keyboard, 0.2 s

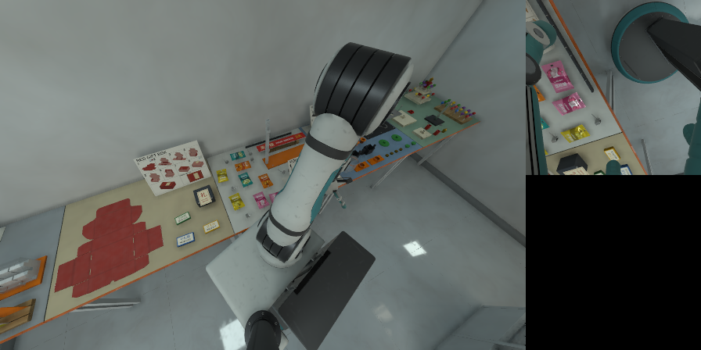R 265 736 399, -1 100 -1, -79 -1 -61, 155, tips 0 -86 147, 112 -37 130, 50 69 147, -50 69 147, -112 -37 130. Base. Camera 1150, 0 82 57, 100 0 0

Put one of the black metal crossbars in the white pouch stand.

> a24 f12 w30 k1 e14 j2 x18 thumb 0 7 0 middle -4 -5 0 ring 4 -5 0
